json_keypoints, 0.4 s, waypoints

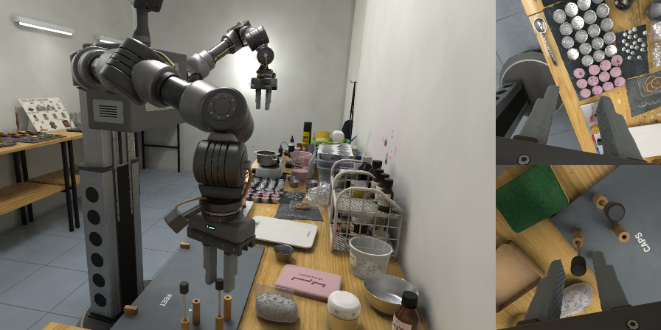R 604 -568 131, 1 0 -100, -96 28 -1, 30. L 401 349 370, 0 0 -100, 92 -40 0, 40. Base. Camera 803 -1037 461, -31 92 -24, 95 32 4
{"right": {"points": [603.5, -567.9, 250.7, 628.1, -575.3, 130.9, 580.5, -561.6, 130.5]}, "left": {"points": [401.5, 349.2, 490.5, 428.6, 337.4, 370.4, 373.6, 361.4, 370.6]}, "base": [0.0, 0.0, 0.000]}

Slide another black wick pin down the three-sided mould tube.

{"right": {"points": [603.3, -568.7, 250.5, 613.7, -571.9, 130.6, 594.5, -566.4, 130.4]}, "left": {"points": [401.6, 349.1, 490.5, 428.7, 337.3, 370.3, 373.7, 361.3, 370.6]}}
